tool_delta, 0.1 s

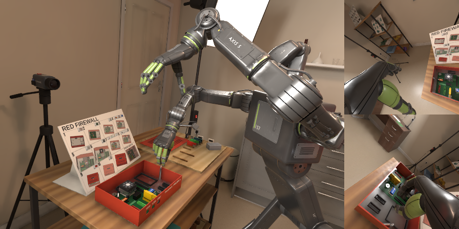R 10 436 851, -7 100 -4, -40 -6 -91, 20, tips 14 29 125, 24 64 125, 7 65 125, -10 40 66, -21 39 59. L -14 90 617, 0 100 0, 97 0 23, 96, tips 15 12 123, 21 -106 124, 4 -106 125, -13 -107 122, -28 -104 102. Base. Camera 568, 3 25 97, 99 -11 0

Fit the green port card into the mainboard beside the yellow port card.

R497440498501498494500t500500500i500500500m500500500r500500500l500500500 L500500500 B500500500
